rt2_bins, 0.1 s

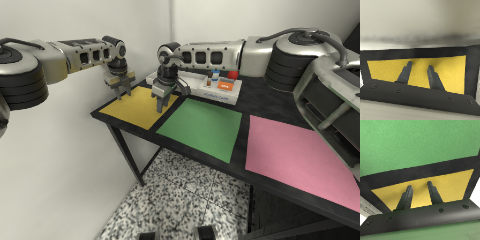R 550 27 816, 12 21 -97, -86 50 0, 38. L 657 209 817, 18 16 -97, 69 -72 1, 40. Base. Head -5 42. Camera 123 -7 1122, 74 -7 -67, -9 -100 0

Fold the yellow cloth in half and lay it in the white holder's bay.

0 128 129 128 128 128 128 160 128 128 127 128 128 128 163 128 128 128 128 128
